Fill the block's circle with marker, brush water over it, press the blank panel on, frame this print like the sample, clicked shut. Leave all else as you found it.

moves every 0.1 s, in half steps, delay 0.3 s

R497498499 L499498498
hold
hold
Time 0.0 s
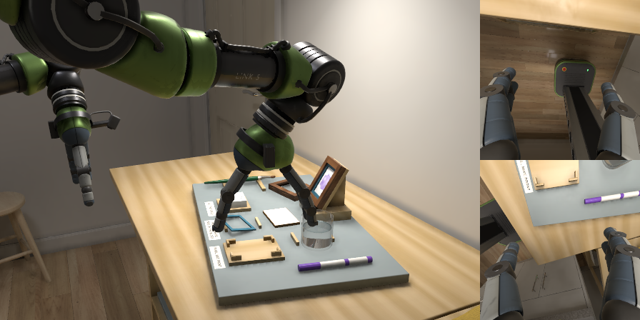C518 R507578415502600502599498513126t500425646i512574647m488574647e457499365 L423577456506600498538496408126t500575645i512426647m488426647e349524415

hold
R498498496
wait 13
R499496498t500501500i500499500m500499500 L499498498t500499500i500501500m500501500
R504488498504506494500t500503501i500498501m500498501 L511486500501500497500t500496501i500503501m500503501
R511478495509514485500t500513504i500490503m500490503 L525470502504500494500t500487504i500510503m500510503
R516464493514522478500t500505502i500496501m500496501 L546448506505500491500t500495502i500504502m500504502
R521452488516528473500t500514504i500489503m500489503 L562432507508498488500t500487504i500511503m500511503
R527442486518532472500t500498499i500501499m500501499 L573420507507498486500t500501499i500499499m500499499
R528436485518536472500t500508501i500495501m500495501 L580412508508498483500t500492501i500506501m500506501
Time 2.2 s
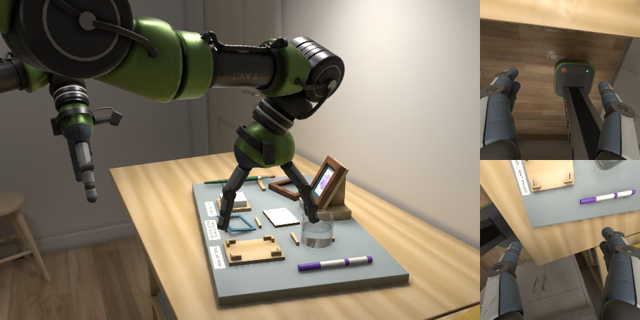C518 R508576415506600504599494509120t500432648i512569648m488569648e456501364 L425575456507600499538496408120t500568648i512431648m488431648e349524416

R530428484518540477500t500494498i500504499m500504499 L583410509508498483500t500486502i500510502m500510502
R530422484516544482500t500492497i500506498m500506498 L584410511508498483500t500509497i500494498m500494498
R529418481516546486500 L584410511509498485500t500513496i500491497m500491497
R528414479517546488500i500504498m500504498 L584410511508498483500
